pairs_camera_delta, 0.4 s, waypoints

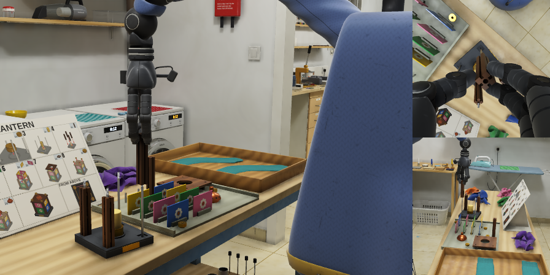R -154 -7 1233, -1 99 16, 0 16 -99, 12, tips 0 -18 176, 15 17 178, -15 16 178. Camera 506, 2 -98 -19

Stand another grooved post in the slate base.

position x=-2 y=+85 z=+16 grip=-12 thumb thumb_x=+0 thumb_y=+7 thumb_z=-2 index index_x=+0 index_y=-7 index_z=-2 middle middle_x=+0 middle_y=-5 middle_z=-2
